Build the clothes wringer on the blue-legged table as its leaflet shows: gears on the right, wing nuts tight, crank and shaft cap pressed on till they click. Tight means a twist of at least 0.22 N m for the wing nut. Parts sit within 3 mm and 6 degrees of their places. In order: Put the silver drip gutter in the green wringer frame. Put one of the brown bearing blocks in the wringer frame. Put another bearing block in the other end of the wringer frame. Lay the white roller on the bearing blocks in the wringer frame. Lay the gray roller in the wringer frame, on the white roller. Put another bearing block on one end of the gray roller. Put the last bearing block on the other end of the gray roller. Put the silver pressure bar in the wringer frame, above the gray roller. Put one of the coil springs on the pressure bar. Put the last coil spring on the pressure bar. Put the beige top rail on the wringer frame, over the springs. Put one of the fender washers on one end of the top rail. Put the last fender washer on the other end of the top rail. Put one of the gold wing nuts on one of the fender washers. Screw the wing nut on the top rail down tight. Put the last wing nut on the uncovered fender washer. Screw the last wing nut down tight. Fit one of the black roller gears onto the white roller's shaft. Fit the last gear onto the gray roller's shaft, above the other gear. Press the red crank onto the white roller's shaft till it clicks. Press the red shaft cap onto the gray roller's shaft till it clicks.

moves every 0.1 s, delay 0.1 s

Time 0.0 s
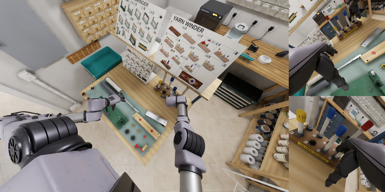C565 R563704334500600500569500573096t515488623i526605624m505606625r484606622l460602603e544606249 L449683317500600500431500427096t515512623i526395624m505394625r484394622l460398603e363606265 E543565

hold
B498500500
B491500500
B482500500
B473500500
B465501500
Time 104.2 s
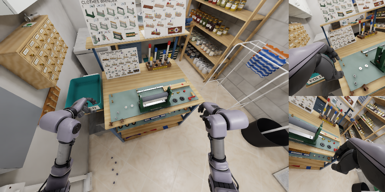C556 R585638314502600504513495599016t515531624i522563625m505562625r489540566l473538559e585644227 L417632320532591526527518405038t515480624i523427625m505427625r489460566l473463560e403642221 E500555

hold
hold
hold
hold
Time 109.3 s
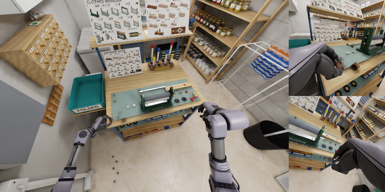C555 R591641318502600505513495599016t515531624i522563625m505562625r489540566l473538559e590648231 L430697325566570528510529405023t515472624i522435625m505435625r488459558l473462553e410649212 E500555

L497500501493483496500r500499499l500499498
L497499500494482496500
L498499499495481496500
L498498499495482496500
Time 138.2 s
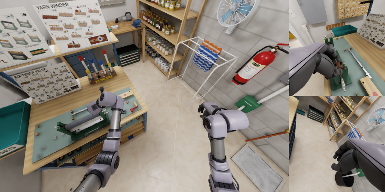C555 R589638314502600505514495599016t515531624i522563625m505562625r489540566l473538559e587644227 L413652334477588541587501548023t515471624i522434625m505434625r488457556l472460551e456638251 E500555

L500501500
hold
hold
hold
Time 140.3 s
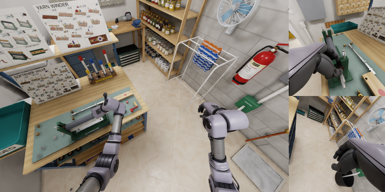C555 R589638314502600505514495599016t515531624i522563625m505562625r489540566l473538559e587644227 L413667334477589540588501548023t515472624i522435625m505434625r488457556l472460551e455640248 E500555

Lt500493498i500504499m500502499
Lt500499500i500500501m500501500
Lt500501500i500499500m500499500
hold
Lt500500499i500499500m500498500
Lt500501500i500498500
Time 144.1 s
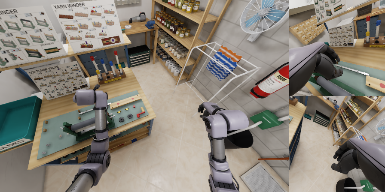C554 R587638321502600505512495599016t515531624i522563625m505562625r489540566l473538559e587645229 L407632341498596526592512463026t515474624i522433625m505433625r489460567l473462560e445638253 E500555

B551498548
B538498536
B523499522
hold
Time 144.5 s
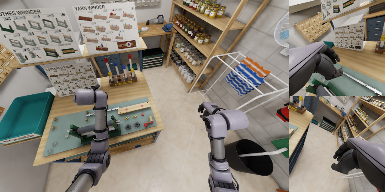C555 R585640315503600505514495599016t515531624i522563625m505562625r489540566l473538559e583647225 L405634339499596527591512461026t515474624i522433625m505433625r489460567l473462560e441641252 E500555

L500501498
hold
hold
hold
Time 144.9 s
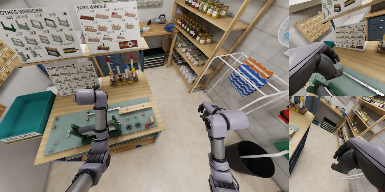C555 R586640312502600505515495599016t515531624i522563625m505562625r489540566l473538559e583647226 L406634338499596526591512460026t515474624i522433625m505433625r489460567l473462560e441641252 E500555

hold
L499512502498505501500
L497525505497511501500
L495536505495516501500
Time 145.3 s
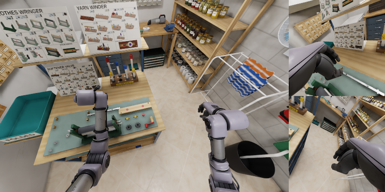C555 R586640313502600505515495599016t515531624i522563625m505562625r489540566l473538559e583647225 L406637339499597524589512455026t515474624i522433625m505433625r489460567l473462560e441641251 E500555

L495539506495518502500
L495542507495519502500
L495542507495519502500
L494543507495519502500
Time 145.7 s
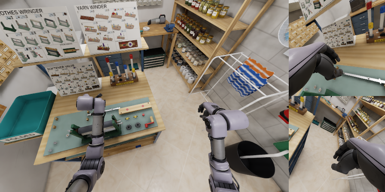C555 R586640313502600505515495599016t515531624i522563625m505562625r489540566l473538559e583647225 L404654341502599517574510433026t515474624i522433625m505433625r489460567l473462560e434645245 E500555

L494542508495519502500
L495542507495519502500
L496542507495519502500
L495542507495520502500
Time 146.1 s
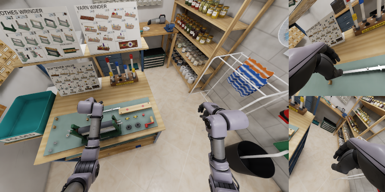C555 R586640313502600505515495599016t515531624i522563625m505562625r489540566l473538559e583647225 L402672344502600508553506415026t515474624i522433625m505433625r489460567l473462560e428646242 E500555

L495540508495519502500
L495537507496517502500
L497531506497514501500
L498519503498509501500
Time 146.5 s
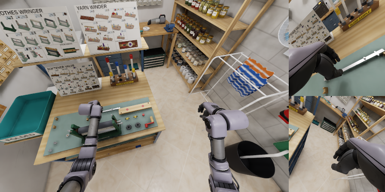C555 R586640313502600505515495599016t515531624i522563625m505562625r489540566l473538559e583647225 L400688347501600501529501404026t515474624i522433625m505433625r489460567l473462560e424644243 E500555

hold
L500500500
hold
hold
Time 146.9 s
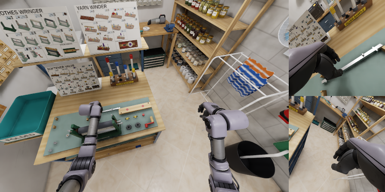C555 R586640313502600505515495599016t515531624i522563625m505562625r489540566l473538559e583647225 L400691347500600500524500403026t515474624i522433625m505433625r489460567l473462560e423643245 E500555

hold
hold
L501500500
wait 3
L505511503
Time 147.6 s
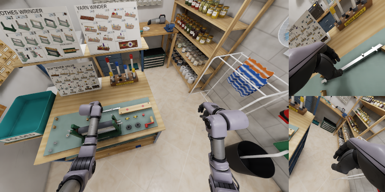C555 R586640313502600505515495599016t515531624i522563625m505562625r489540566l473538559e583647225 L400691347500600500524500403026t515474624i522433625m505433625r489460567l473462560e424643245 E500555

L509521506
L510526507
L507525506
L503523503
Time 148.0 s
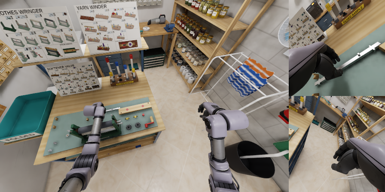C555 R586640313503600505515495599016t515531624i522563625m505562625r489540566l473538559e583647225 L403699350500600499524499403026t515474624i522433625m505433625r489460567l473462560e426643247 E500555

L502520500
L500512500
hold
hold
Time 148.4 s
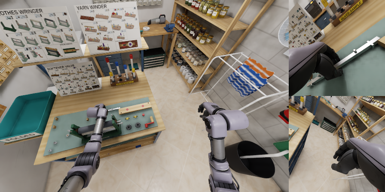C555 R586640313502600505515495599016t515531624i522563625m505562625r489540566l473538559e583647225 L404706350500600500524500403026t515474624i522433625m505433625r489460567l473462560e428641249 E500555

hold
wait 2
Lt500498501i500504500m500504500
Lt500496501i499505500m500505500
Lt500495500i499506500m500506500
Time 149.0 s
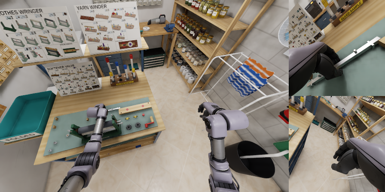C555 R586640313502600505515495599016t515531624i522563625m505562625r489540566l473538559e583647225 L404706350500600500524500403023t515473625i522435626m505435626r489460567l473462560e428641249 E500555

Lt500494500i499506500m500506500
Lt500494500i499506500m500506500
Lt500495500i500501500m500501500
Lt500498499i500502499m500501499
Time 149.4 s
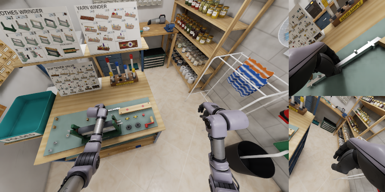C555 R586640313502600505515495599016t515531624i522563625m505562625r489540566l473538559e583647225 L404706350500600500524500403011t515467625i521441626m505441626r489460567l473462560e428641249 E500555

Lt501487495i499508497m500507496r500500498l500500498
Lt503475489i499515494m500514493r500500497
Lt505466484i498519492m500517491r500500497l500500497
L500492500t505468484r500500497
L500479500r500500497l500500498
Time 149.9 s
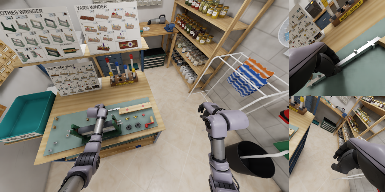C555 R586640313502600505515495599016t515531624i522563625m505562625r489540566l473538559e583647225 L404706350500600500524500403007t515464624i521443625m505442625r489460563l473462557e428641249 E500555

L499464501m500516492r500500497l500500498
L499452501r500500497l500500498
L500446501
L501444501i498519492r500499497l500499498
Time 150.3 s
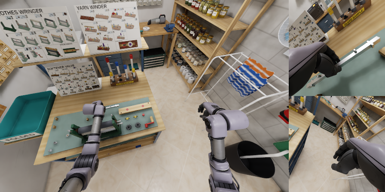C555 R586640313502600505515495599016t515531624i522563625m505562625r489540566l473538559e583647225 L403690350500600500524500403006t515463624i521442625m505442625r489460559l473462555e427643247 E500555

L500443501
L500441501
L499443500t504469485r500499499l500499498
L500443501
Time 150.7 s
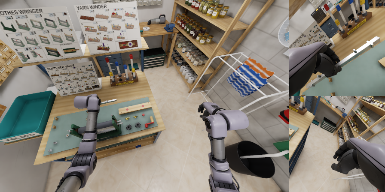C555 R586640313502600505515495599016t515531624i522563625m505562625r489540566l473538559e583647225 L404667350500600500524500403006t515463623i521442626m505442625r488459557l473461553e425641249 E500555

L500445501
L500452501t505469485r500499499l500499499
L500467501
L500483501
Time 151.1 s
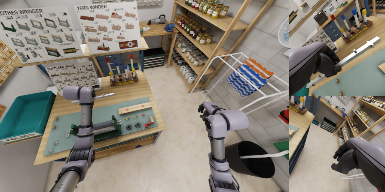C555 R586640313502600505515495599016t515531624i522563625m505562625r489540566l473538559e583647225 L404646350500600500524500403006t515463624i521442626m505442625r488458556l472460551e423636255 E500555

hold
hold
hold
B496501500
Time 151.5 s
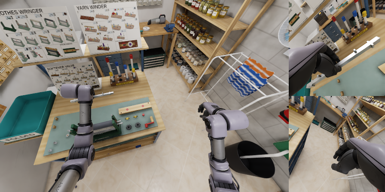C555 R586640313502600505515495599016t515531624i522563625m505562625r489540566l473538559e583647225 L404644350500600500524500403006t515463624i521442626m505442625r488457556l472460551e423634257 E500555

B485503500
B470507500
B456510499
L499501497 B447512499
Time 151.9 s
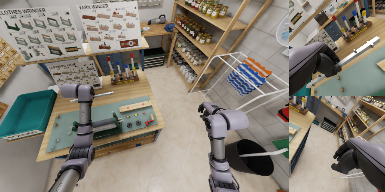C555 R591640314502600505515495599016t515531624i522563625m505562625r489540566l473538559e588647227 L409644352500600500524500403006t515463624i521442626m505442625r488457556l472460551e428635258 E500555

B443513500
B445513500
B452511500
B464508499
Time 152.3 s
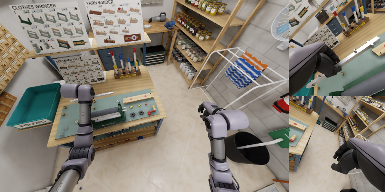C555 R590641309502600504514495599016t515531624i522563625m505562625r489540566l473538559e588647225 L407645345500600499525500403006t515463624i521442626m505442625r488457556l472460551e428635255 E500555

B479505500
hold
hold
hold
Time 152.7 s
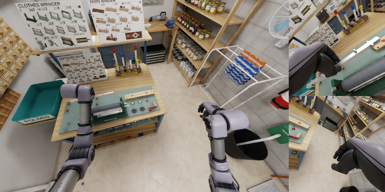C555 R592640314502600505514495599016t515531624i522563625m505562625r489540566l473538559e590646227 L409644350500600500525500403006t515463624i521442626m505442625r488457556l472460551e429634257 E500555

hold
hold
hold
L512500495
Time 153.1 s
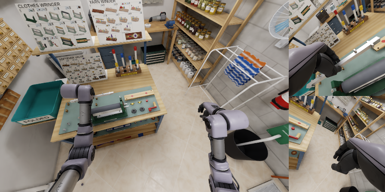C555 R592640314502600505514495599016t515531624i522563625m505562625r489540566l473538559e590647227 L409644350500600500525500403006t515463624i521442626m505442625r488457556l472460551e429634257 E500555

L524501489
L534505486
L534509486
L525517490
